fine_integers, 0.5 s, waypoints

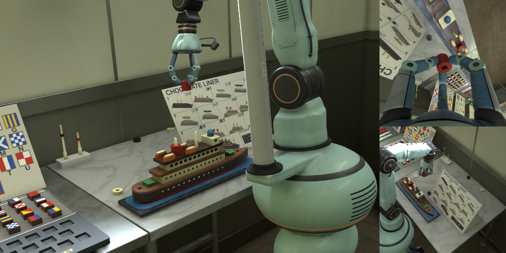R 330 112 1139, -12 19 -97, -43 88 23, 26, tips 0 -18 146, 19 10 146, -20 12 146. Base. Camera -777 988 1430, 75 -59 -30, -63 -77 -6
33015,11212,113902,6899,-29695,-3326,2624,0,-1846,14603,1903,1041,14567,-2012,1158,14598,0,0,0

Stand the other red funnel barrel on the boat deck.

25352,15341,106393,11033,-28174,-4180,1134,0,-919,14194,706,459,13989,-703,494,13988,1,-25,0
